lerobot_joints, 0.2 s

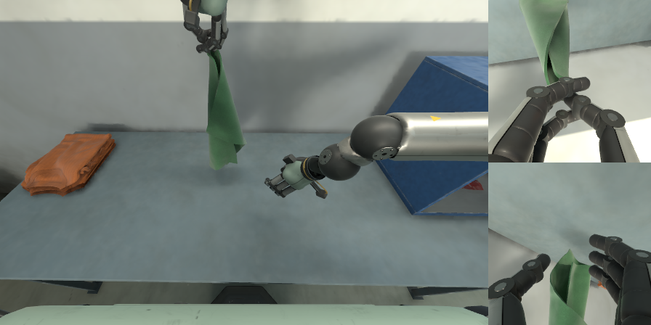R joints 112 53 -111 139 -55 -20 26, 474 -116 226, 45 34 -83, -78 60 -19, 49, tips 0 -34 145, 23 33 146, 0 33 146, -23 33 147. L joints 152 5 -124 76 -76 35 52, 619 86 566, 49 12 -86, 13 97 21, 0, tips 0 1 142, 23 14 139, 0 -12 149, -23 12 139. Torso joints 754. Base. Head 0 48. Camera 134 -1 679, 67 0 -75, 0 -100 0
{"right_j1.pos": 111.6, "right_j2.pos": 52.5, "right_j3.pos": -110.8, "right_j4.pos": 139.2, "right_j5.pos": -54.7, "right_j6.pos": -19.7, "right_j7.pos": 26.3, "right_grip.pos": 39, "right_thumb_x.pos": 0.0, "right_thumb_y.pos": -34.5, "right_thumb_z.pos": 144.9, "right_index_x.pos": 23.0, "right_index_y.pos": 33.1, "right_index_z.pos": 146.4, "right_middle_x.pos": 0.0, "right_middle_y.pos": 32.7, "right_middle_z.pos": 146.4, "right_ring_x.pos": -23.0, "right_ring_y.pos": 32.6, "right_ring_z.pos": 146.5, "left_j1.pos": 151.9, "left_j2.pos": 5.3, "left_j3.pos": -123.9, "left_j4.pos": 76.3, "left_j5.pos": -76.1, "left_j6.pos": 35.5, "left_j7.pos": 51.7, "left_grip.pos": 0, "left_thumb_x.pos": 0.0, "left_thumb_y.pos": 1.0, "left_thumb_z.pos": 142.5, "left_index_x.pos": 23.0, "left_index_y.pos": 14.0, "left_index_z.pos": 138.9, "left_middle_x.pos": 0.0, "left_middle_y.pos": -12.4, "left_middle_z.pos": 149.3, "left_ring_x.pos": -23.0, "left_ring_y.pos": 11.6, "left_ring_z.pos": 139.2, "t1.pos": 754.2, "forward.pos": 0.0, "left.pos": 0.0, "turn_left.pos": 0.0, "pan.pos": 0.0, "tilt.pos": 48.0}

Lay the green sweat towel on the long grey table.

{"right_j1.pos": 110.6, "right_j2.pos": 52.6, "right_j3.pos": -110.6, "right_j4.pos": 140.2, "right_j5.pos": -53.3, "right_j6.pos": -22.8, "right_j7.pos": 29.1, "right_grip.pos": 40, "right_thumb_x.pos": 0.0, "right_thumb_y.pos": -34.9, "right_thumb_z.pos": 145.0, "right_index_x.pos": 23.0, "right_index_y.pos": 33.3, "right_index_z.pos": 146.4, "right_middle_x.pos": 0.0, "right_middle_y.pos": 33.3, "right_middle_z.pos": 146.4, "right_ring_x.pos": -23.0, "right_ring_y.pos": 32.5, "right_ring_z.pos": 146.5, "left_j1.pos": 151.9, "left_j2.pos": 4.2, "left_j3.pos": -125.4, "left_j4.pos": 74.5, "left_j5.pos": -75.7, "left_j6.pos": 38.5, "left_j7.pos": 56.9, "left_grip.pos": 0, "left_thumb_x.pos": 0.0, "left_thumb_y.pos": -20.5, "left_thumb_z.pos": 127.3, "left_index_x.pos": 23.0, "left_index_y.pos": 14.5, "left_index_z.pos": 138.5, "left_middle_x.pos": 0.0, "left_middle_y.pos": 12.1, "left_middle_z.pos": 138.3, "left_ring_x.pos": -23.0, "left_ring_y.pos": 11.9, "left_ring_z.pos": 139.3, "t1.pos": 754.5, "forward.pos": 0.0, "left.pos": 0.1, "turn_left.pos": 0.0, "pan.pos": -0.1, "tilt.pos": 47.9}
